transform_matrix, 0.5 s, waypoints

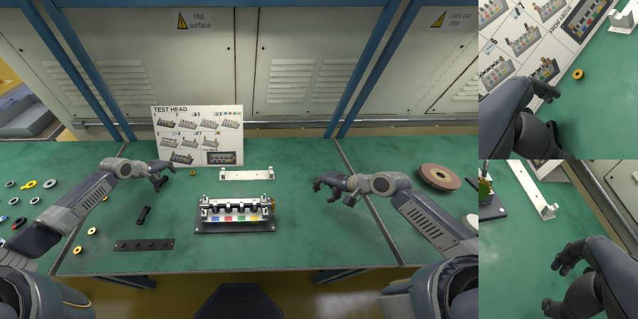R 448 -331 113, 0 0 -100, 86 51 0, 40, tips 15 20 124, 24 74 125, 7 74 125, -10 40 66, -21 39 60. L 548 308 80, 0 0 -100, -92 38 0, 92, tips 15 7 124, 24 -101 126, 6 -101 125, -10 -40 66, -21 -39 60. Base. Camera 111 -1 710, 66 -1 -75, -2 -100 0
right matrix: -0.506 0.862 0.000 0.448 0.862 0.506 -0.001 -0.331 0.000 -0.001 -1.000 0.113; gripper: 0.040; thumb: 0.015 0.020 0.124; index: 0.024 0.074 0.125; middle: 0.007 0.074 0.125; ring: -0.010 0.040 0.066; little: -0.021 0.039 0.060
left matrix: -0.385 -0.923 -0.002 0.548 -0.923 0.385 -0.001 0.308 0.001 0.002 -1.000 0.080; gripper: 0.092; thumb: 0.015 0.007 0.124; index: 0.024 -0.101 0.126; middle: 0.006 -0.101 0.125; ring: -0.010 -0.040 0.066; little: -0.021 -0.039 0.060
base: 0.000 0.000 0.000

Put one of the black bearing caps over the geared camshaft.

right matrix: -0.505 0.863 -0.001 0.448 0.863 0.505 0.000 -0.330 0.001 -0.001 -1.000 0.113; thumb: 0.015 0.019 0.124; index: 0.024 0.075 0.125; middle: 0.006 0.074 0.125
left matrix: -0.465 -0.885 0.000 0.580 -0.885 0.465 0.002 0.362 -0.002 0.001 -1.000 0.045; index: 0.023 -0.100 0.125
